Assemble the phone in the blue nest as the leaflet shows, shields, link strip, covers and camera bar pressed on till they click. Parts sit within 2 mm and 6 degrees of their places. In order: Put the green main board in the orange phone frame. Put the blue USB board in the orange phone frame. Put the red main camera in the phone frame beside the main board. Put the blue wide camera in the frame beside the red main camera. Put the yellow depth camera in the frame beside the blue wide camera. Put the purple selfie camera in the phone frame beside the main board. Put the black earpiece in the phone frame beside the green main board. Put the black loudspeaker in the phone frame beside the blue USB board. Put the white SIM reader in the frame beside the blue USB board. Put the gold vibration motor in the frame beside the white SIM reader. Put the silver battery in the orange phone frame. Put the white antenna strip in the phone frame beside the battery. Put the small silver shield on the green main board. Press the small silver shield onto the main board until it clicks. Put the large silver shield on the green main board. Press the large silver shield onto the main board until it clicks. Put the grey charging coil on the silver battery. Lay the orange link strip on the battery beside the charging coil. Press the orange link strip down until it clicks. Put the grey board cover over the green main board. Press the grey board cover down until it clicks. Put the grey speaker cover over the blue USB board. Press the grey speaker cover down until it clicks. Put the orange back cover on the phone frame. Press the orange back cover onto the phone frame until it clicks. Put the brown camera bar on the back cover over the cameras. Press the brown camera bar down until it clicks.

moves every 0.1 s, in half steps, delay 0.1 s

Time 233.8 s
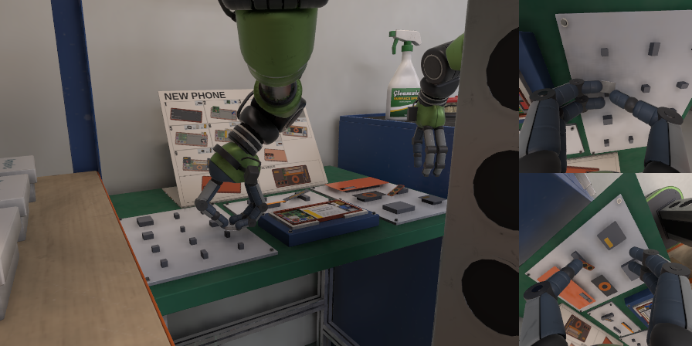C513 R595548460500600500495500400066t500458645i512541647m488541647e614464363 L487563407490599496406490467007t500514629i512488631m488493629e505472338

L500490500
hold
hold
hold
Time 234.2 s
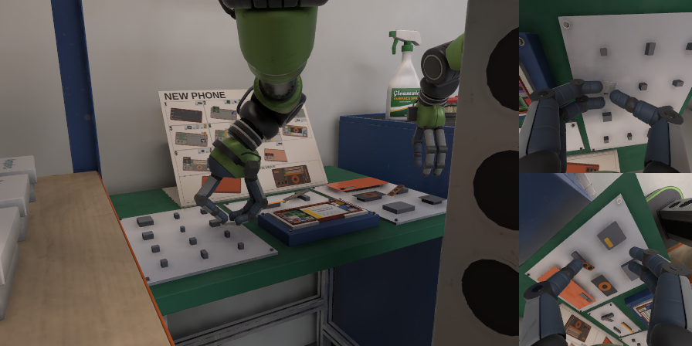C513 R595548460500600500495500400066t500458645i512541647m488541647e614464363 L487562407490599496406490467007t500514630i512488631m488493629e505472337

L516486508500506500500
L533472519501514498500
L547468528499536497500
L551472530498558495500
L551482530498578495500
